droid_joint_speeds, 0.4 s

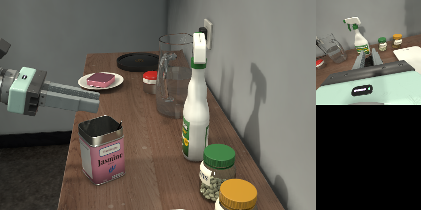R joints -8 -6 -18 27 -109 -28 -90, 351 -212 167, 2 -96 -26, -100 -2 0, 26. Torso joints 428. Base. Camera -295 -261 465, 89 -11 -43, -12 -99 0

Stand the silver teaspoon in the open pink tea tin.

[-0.48, 0.05, -0.38, 0.20, -0.30, 0.04, -0.59, 0.27, 0.002, 0.000, 0.000, 0.000]
